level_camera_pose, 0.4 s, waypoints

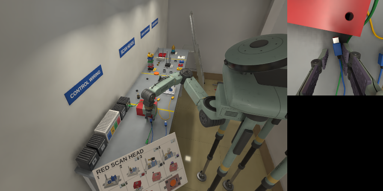R 4 798 748, 2 99 10, 99 -1 -12, 30. Base. Camera 1672, -3 61 79, 100 5 0
R501700437502599510599499488030 B500500500

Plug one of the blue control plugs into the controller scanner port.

R501701437502600510599499488030
